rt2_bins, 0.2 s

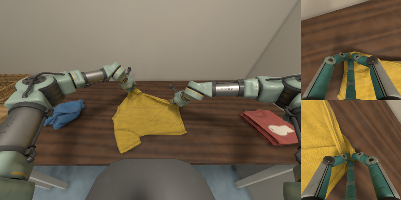R 604 -161 853, 58 14 -80, 29 -96 4, 2, tips 0 -10 146, 8 6 146, -6 4 148. L 727 139 883, 58 -13 -80, 13 -96 26, 0, tips 0 8 146, 7 -5 145, -7 -4 147. Base. Head 0 40. Camera 112 0 1292, 76 0 -65, 0 -100 0

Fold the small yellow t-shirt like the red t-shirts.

0 128 127 129 128 129 128 177 128 128 128 128 128 128 128 128 128 125 129 136 128 129 128 178 128 128 128 128 128 128 128 128 128 128 128 128 128 128
